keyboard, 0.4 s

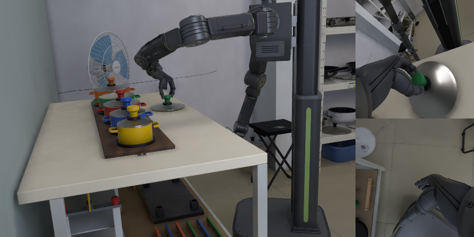R 249 737 1943, -43 63 -64, 7 73 68, 81, tips 13 -10 103, 18 89 104, 3 90 105, -11 90 102, -24 88 86. L -63 270 1534, 0 100 0, -72 0 -70, 31, tips 13 -16 104, 20 -60 105, 5 -59 105, -9 -36 47, -18 -35 42. Base. Camera 1177, -1 24 97, 100 6 0

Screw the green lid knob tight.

L> d1 w1 q34 z10 thumb 0 6 0 index 0 -6 0 middle 0 -7 0 ring 0 0 2 little 0 1 2
